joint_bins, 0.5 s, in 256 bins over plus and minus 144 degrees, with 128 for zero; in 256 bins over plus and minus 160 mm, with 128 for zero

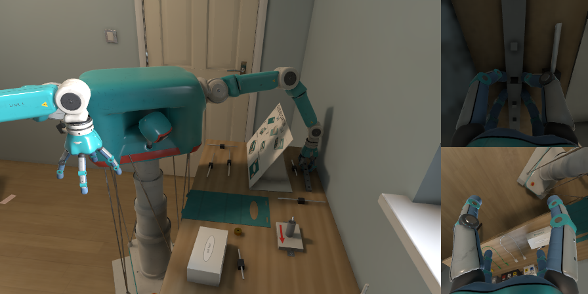R joints 89 65 -61 127 109 -96 4, 337 -199 332, -1 0 -100, 20 98 0, 126, tips 0 -73 123, 72 0 123, 0 72 123, -72 0 123. L joints 22 102 -96 73 -28 33 -139, 126 752 14, -1 -1 -100, 20 -98 1, 31, tips 0 22 122, 23 0 122, 0 -22 123, -22 0 123. Torso joints 461. Base. Camera 1049 -148 780, -79 37 -49, 39 92 5

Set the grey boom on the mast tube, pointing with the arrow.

128 128 128 128 128 128 128 255 128 128 128 128 128 128 128 128 128 128 128 128 130 134 129 133 124 130 131 31 128 126 126 124 128 124 128 132 124 132 128 124 128 128 128 128
